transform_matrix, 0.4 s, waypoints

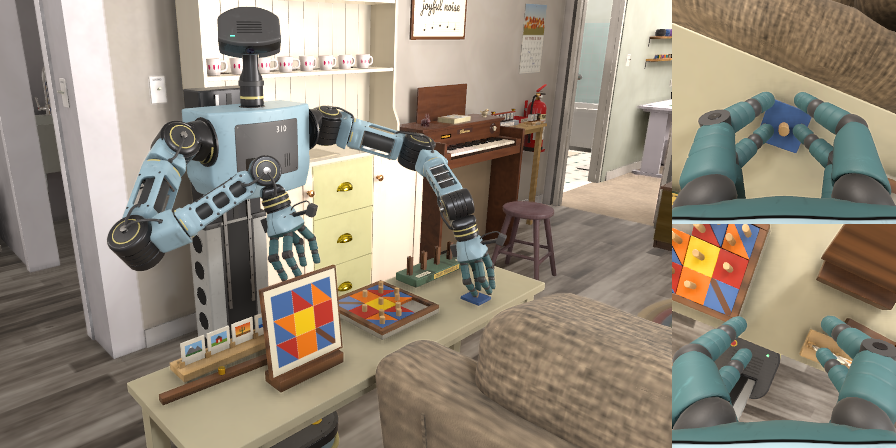R 407 -135 934, 33 14 -93, 38 -93 0, 69, tips 19 -43 131, 19 43 131, -19 43 131, -19 -43 131. L 604 290 816, 34 12 -93, 34 -94 0, 17, tips 19 17 131, 19 -17 132, -19 -19 131, -19 18 131. Base. Camera 1298 -841 1407, -70 64 -31, 68 74 0
right matrix: 0.863 0.377 0.335 0.407 0.352 -0.926 0.137 -0.135 0.362 -0.001 -0.932 0.934; gripper: 0.069; thumb: 0.019 -0.043 0.131; index: 0.019 0.043 0.131; middle: -0.019 0.043 0.131; ring: -0.019 -0.043 0.131
left matrix: 0.879 0.339 0.336 0.604 0.317 -0.941 0.121 0.290 0.357 0.000 -0.934 0.816; gripper: 0.017; thumb: 0.019 0.017 0.131; index: 0.019 -0.017 0.132; middle: -0.019 -0.019 0.131; ring: -0.019 0.018 0.131
base: 0.000 0.000 0.000

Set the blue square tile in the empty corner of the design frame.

right matrix: 0.863 0.378 0.335 0.407 0.352 -0.926 0.137 -0.135 0.362 0.000 -0.932 0.934
left matrix: 0.878 0.339 0.337 0.604 0.317 -0.941 0.121 0.290 0.358 0.001 -0.934 0.813; gripper: 0.001; thumb: 0.019 0.009 0.131; index: 0.019 -0.007 0.132; middle: -0.019 -0.010 0.132; ring: -0.019 0.010 0.131
